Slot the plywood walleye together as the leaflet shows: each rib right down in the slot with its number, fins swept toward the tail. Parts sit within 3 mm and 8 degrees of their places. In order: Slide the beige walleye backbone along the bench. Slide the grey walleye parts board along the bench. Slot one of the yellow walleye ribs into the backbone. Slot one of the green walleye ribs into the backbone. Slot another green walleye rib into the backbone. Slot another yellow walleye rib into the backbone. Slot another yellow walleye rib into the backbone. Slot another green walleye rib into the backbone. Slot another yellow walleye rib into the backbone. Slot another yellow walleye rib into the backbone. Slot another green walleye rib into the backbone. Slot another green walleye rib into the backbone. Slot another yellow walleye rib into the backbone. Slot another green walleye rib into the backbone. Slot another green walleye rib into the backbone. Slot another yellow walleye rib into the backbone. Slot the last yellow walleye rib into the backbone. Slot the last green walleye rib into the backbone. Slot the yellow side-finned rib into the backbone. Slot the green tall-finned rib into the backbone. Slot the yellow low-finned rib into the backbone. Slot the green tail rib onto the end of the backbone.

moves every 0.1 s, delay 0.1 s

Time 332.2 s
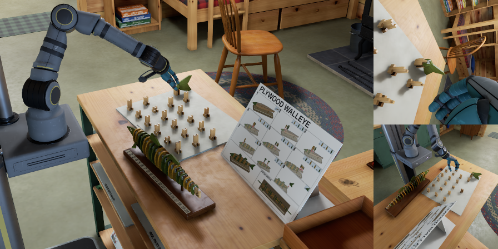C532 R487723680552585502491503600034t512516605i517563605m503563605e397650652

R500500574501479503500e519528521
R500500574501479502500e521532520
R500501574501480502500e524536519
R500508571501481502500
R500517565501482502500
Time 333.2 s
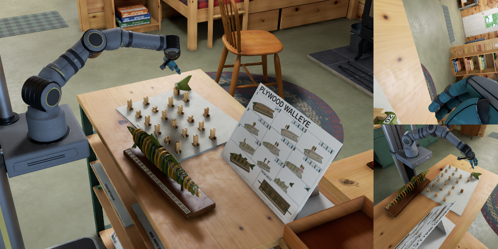C532 R487737728539588526445500583034t512516605i517563605m503563605e416678662

hold
hold
hold
hold
hold
hold
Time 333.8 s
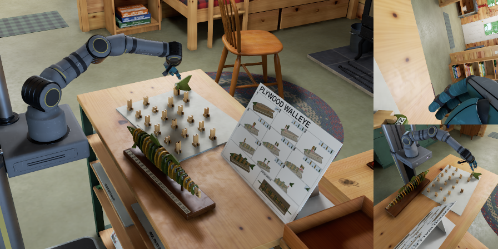C532 R487740729539588527443500582034t512516605i517563605m503563605e418681662

R500499498
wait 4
Rt501497500i500504501m500497499
Rt500489501i498513502m501484489
Rt500480500i496520500m501477476
Rt500477499i496521498m502478463
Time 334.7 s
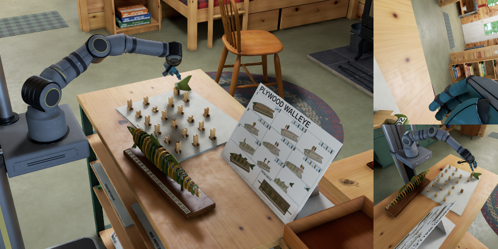C532 R487740728539588527443500582039t512511605i517571607m504554600e417680662

Rt500482498i497514497
Rm501496484
Rm500498494
Ri500502499m500500495
Rm500500496
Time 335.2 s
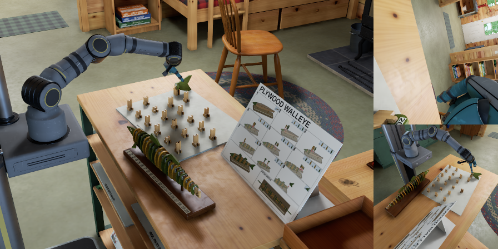C532 R487740728539588527443500582058t512490603i513586605m505536566e417680662

hold
hold
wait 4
R501509499500500499500t501504501i500499500
R501518499t500511501i499493500
R501526499t500516501i499489500
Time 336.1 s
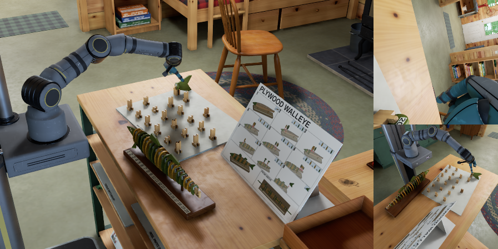C532 R487743728539588527443500582050t513496604i513581606m505536562e418681662

R501527499t500514500
R501524499t500512500i500491499
R500520500t500512500i500489500e501513503
Rt500507500i500490500
R500506499i500495500
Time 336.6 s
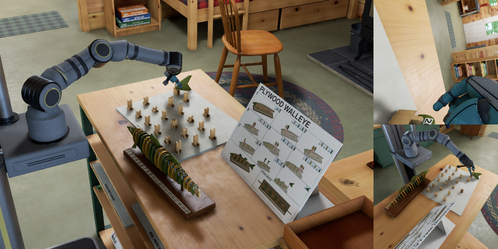C532 R487751728539588527443500582026t513513604i512566605m505536562e419686663

Rt500502500i500497500
Rt500499500i500498500
Rt500506499i501491499m500500499
Rt500503500i500495500m500501500
Rt500509500i500494500m500500501
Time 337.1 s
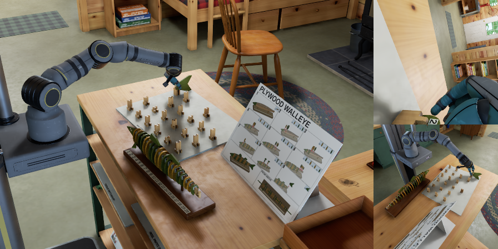C532 R487752728539588527443500582018t513517604i513559605m505536562e418686663

Rt500510500i500497500m500500501
Rt500506500i500496500
Rt500498500i500495500
Rt501503499i501495499m500500499
R500500500t501512497i502489497m500500498
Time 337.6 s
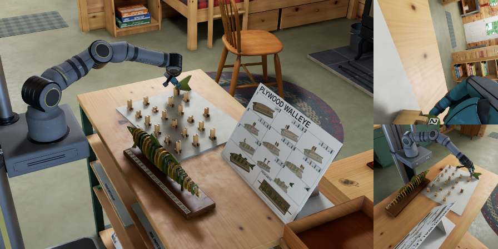C532 R487751728539588527443500582013t513520604i513556606m505536563e418686663

Rt502520494i503484494m500500497
Rt501520494
Rt502520494i502483494m500500497
Rm500500497
hold
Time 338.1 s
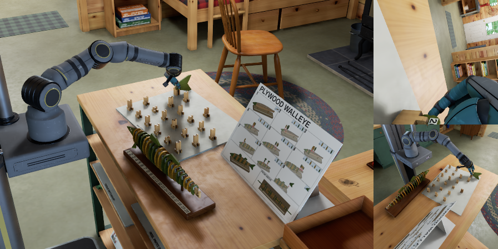C532 R487752728539588527443500582011t512522604i513555605m505537558e418686663

Rm500500497
hold
hold
R500486499m500500498
R500471499500501500500
R500451499500503500500
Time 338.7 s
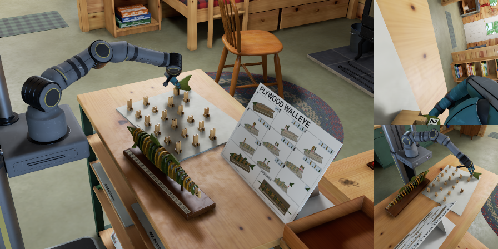C532 R487749728539588527443500582011t513522604i513555605m505537555e418685663

R500438496500505500500m500501498
R501431489500509500500
R503431478500511500500e478458495
R505442461500514500500
R506456446499515500500
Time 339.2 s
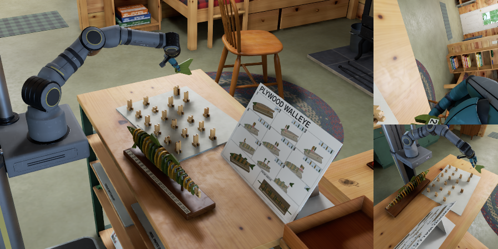C532 R488722721543588521455500589011t513522604i513555605m505538553e411669661

R507474434500516500500
R507487427500516500500
R508496424500516500500e485470481
R508500423499517500500e488475482
R508501423499517500500e490479483
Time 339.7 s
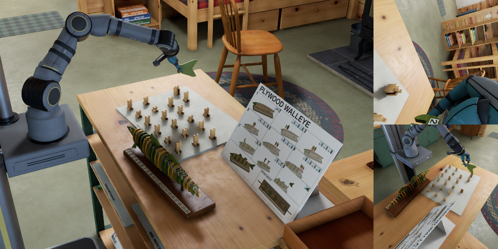C532 R491718692547587512476500597011t513522604i513555605m505538553e404655654

R508500423499518500500e493481482
R508500423499518500500e495484482
R509500423499519500500e497486482
R509500423500519500500e500489483
R509500424500519500500
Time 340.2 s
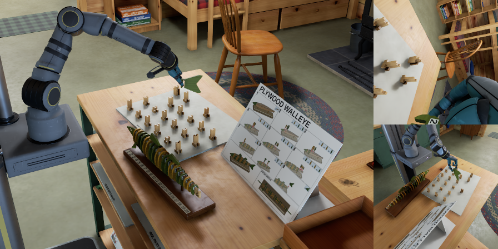C532 R494718665549587500498501600011t513522604i513555605m505538553e402648647

R509500424500519500500
R509500425499519500500
R509500424499519500500e509497487
R509500424499519500500e512500488
R509500424500519500500e514502489
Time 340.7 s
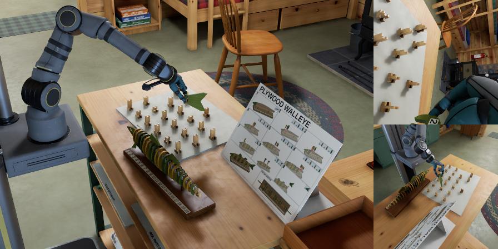C532 R498718635547587488524501597011t513522604i513555605m505538553e404646641

R509500424500519500500e517504488
R509500424500519499500e520506487
R509500424500519499500e522508486
R509499424499519499500e524509484
R509500424499518500500e526511482
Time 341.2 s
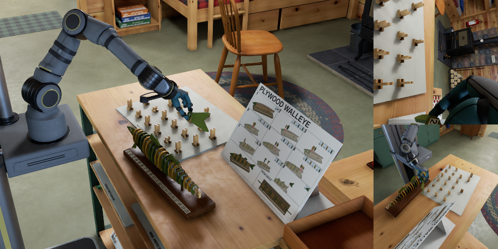C532 R501718604543587477548500588011t513522604i513555605m505538553e412648635

R509499424499518500500e527513479
R509500424500518500500e528515476
R509500424500517499500e528517473
R509500424500517499500e527519470
R509500424500516499500e526521467
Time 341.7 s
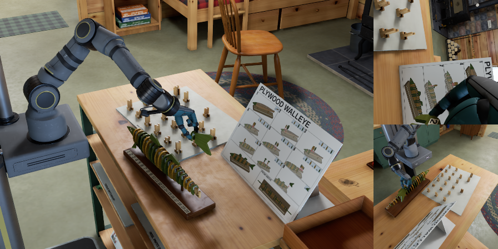C532 R504718574537587467567500574011t513522604i513555605m505538553e423654626

R509502424499516499500
R509509428499515499500
R508519434499514499500
R506531451500512499500
R504540469500510499500
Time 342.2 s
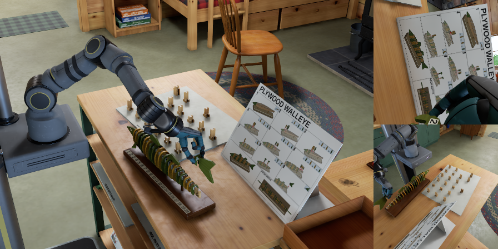C532 R508724545529587460581500558011t513522604i513555605m505538553e432664611

R502540486e511520493
R501534495
R500522499
hold
hold
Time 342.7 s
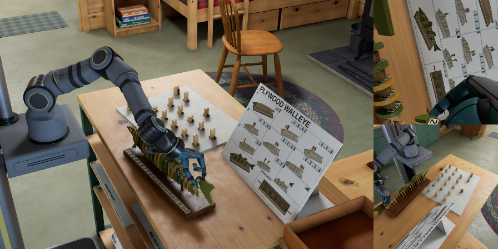C532 R508735543528587459584499555011t513522604i513555605m505538553e435670609

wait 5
R500500501
hold
hold
hold
hold
R500502501498500500500
R500504501497500499500
R500507501495499498500
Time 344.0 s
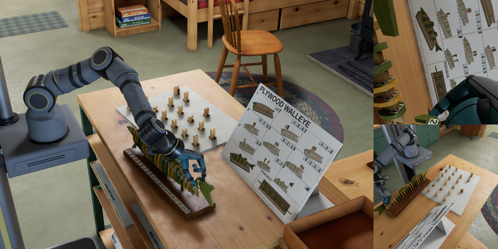C532 R508735543528586458584500555011t513522604i513555605m505538553e435670610

R499508500495499497500
R500508500496499498500
R500507500
R500507500
R500507500
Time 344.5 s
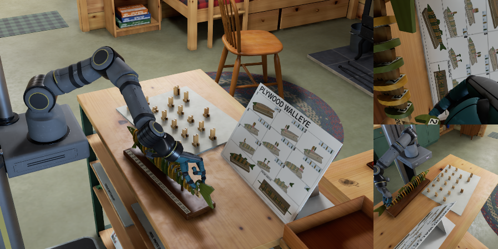C532 R508738543531583454583500556011t513522604i513555605m505538553e436670611

R500508500
R500508500
R500508501
R500507501
R500506501
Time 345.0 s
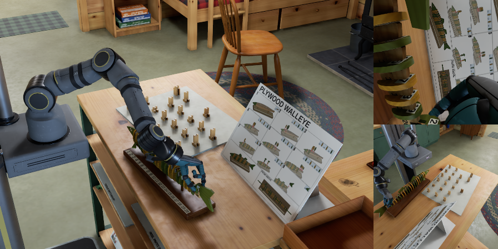C532 R508741543531583454583500556011t513522604i513555605m505538553e436672610

R500505500
R500505500
R500505500
R500505500
R500505500
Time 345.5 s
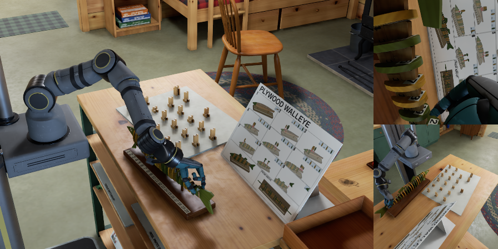C532 R508744543531583454583500556011t513522604i513555605m505538553e437673610

R500505500
R501505500
R500505500
R500505500
hold
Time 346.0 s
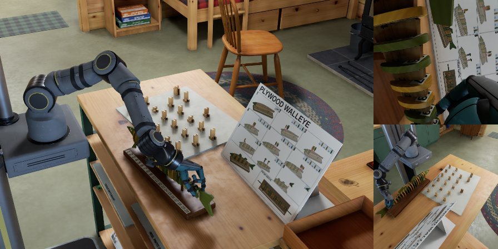C532 R508746543531583454583500556011t513522604i513555605m505538553e437674610

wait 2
Rt501510498i501491498
Rt501500500i500499500
Rt500499500i500501500
Rt500498500i500501500
Rt500498500i500502500
Rt500498500i500502500
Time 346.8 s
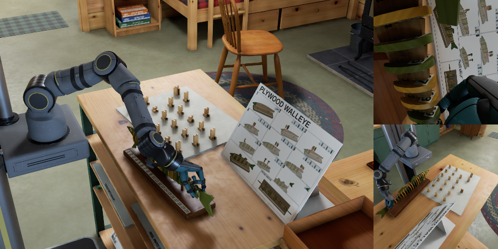C532 R508746543531583454583500556015t512520604i512557605m505538553e437674610

Rt501495500i501506500m500499504
Rt501496500i500505500m500499506
Rm500498506
Rm500500505
Rm500500504
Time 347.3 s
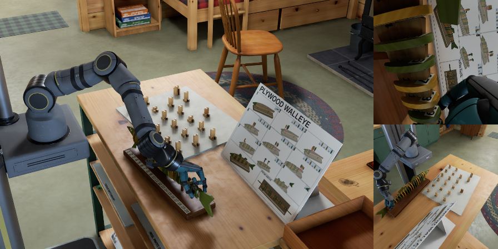C532 R508746543531583454583500556021t513516604i512563605m505536558e437674609

hold
hold
Rt500499500i500502500m500500501
Rt500494501i501508501m499501510
Rt500485501i503517501m498510528
Rt500478500i504520500m498534541
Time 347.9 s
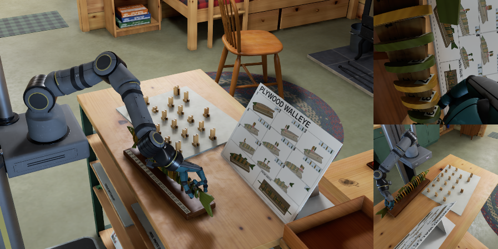C532 R508746543531583454583500556030t513510605i513571606m505536572e437674609

Rt500479498i504516499m499551534
Ri503511498m498548522
Rm500534510
Rm500514499
Rm501505499
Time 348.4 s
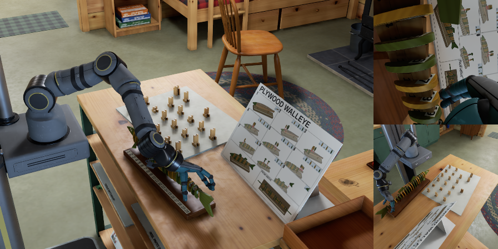C532 R508746543531583454583500556080t512490603i518588605m503588606e437674609

R500492501m500503499
R501479500
R500462502t500505501i500494501m500494500
R498447505501500500500t500511501i500489501m500489500e489476510
R493444517502500501500t500513501i500488500m500488500e484470519
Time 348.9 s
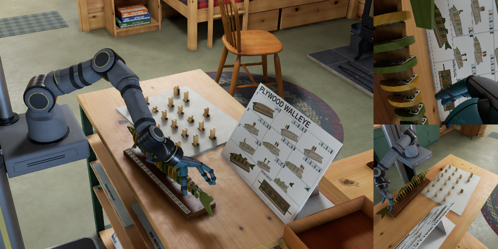C532 R508737543531583454583500556077t513494604i517583606m503585605e435669611

R486450534504500502500t500513500m500488500e479466530
R479465551505500503500t500512500i500493499m500488500e473464539
R474480563506500504500t500512500i500490500m500488500e468465543
R472491568506500505500t500506500i500494500m500495500e464468543
R471497570506500505500t500505500i500495500m500495500e460471540
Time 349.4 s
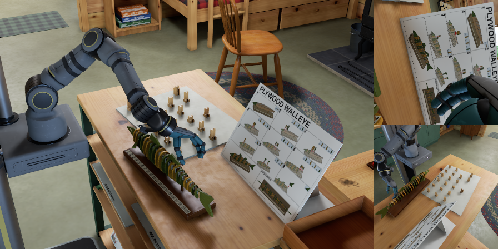C532 R500723561528587459583500556043t513511605i517568605m503568605e425656625

R471500571506500505500t500501500i500499500m500499500e457473536
R470501571507500505500t500507499i500495499m500497499e454475532
R470501571507499505500t501500500i500499500m500499500e452478527
R470501570507499505500t501507499i500494499m500497499e451481524
R471501571507499505500t500498500i500500501m500499500e451485522
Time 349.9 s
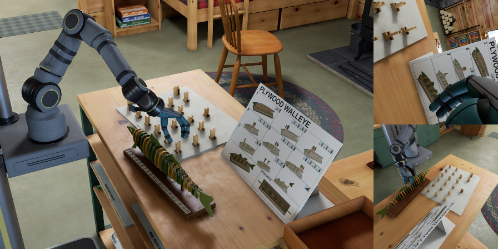C532 R488723589523591466583500556037t513515604i517564605m503565605e407646637

R471501570507500506500e451489522
R471501570508500506500e452494524
R471500570508500506500e453500526
R471500570508500505500e454506528
R471500570507500505500
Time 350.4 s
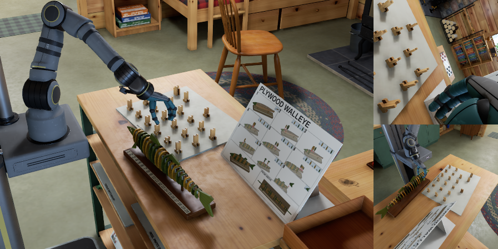C532 R475723620516596477583500556038t513514604i517565606m503565605e388644647

R471500570507500505500
R471499569507500505500
R472499569507499505500
R472500569507499505500
R472500569507499505500
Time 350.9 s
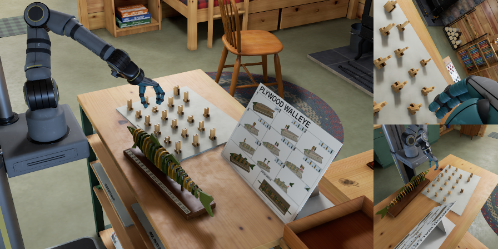C532 R465723645511598484583500556038t513514604i517565606m503565605e370650656

R471500569507500505500
R472504568507500504500e465518507
R473512566507500504500e471517506
R476526558507500504500e483514507
R481542546506500504500e497510508
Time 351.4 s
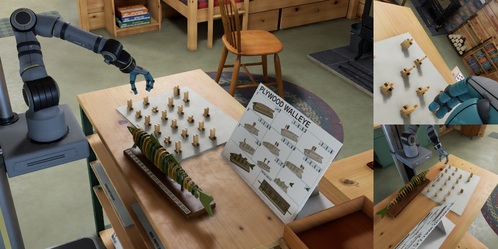C532 R453726672505600493583500556038t513514604i517565606m503565605e357657659

R487552531506500504500e509508511
R493555518505500503500e516510515
R497549508504500502500e517513516
R499541502503500502500e515516517
R500529500e510514513
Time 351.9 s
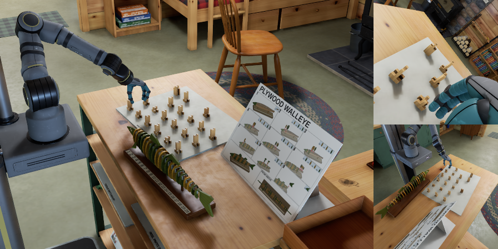C532 R450746681501600499583500556038t513514604i517564606m503565605e361661665

hold
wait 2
R501500499
hold
R501501499
R502507498500499500500
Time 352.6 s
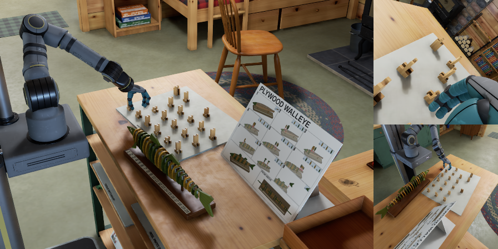C532 R450750681500600500583500556038t513514604i517565606m503565605e362664667

R502513498
R502519498
R501522499t500502500i500496499m500498500
R501521499t500504500i500495499m500496500
R501517499i500495500
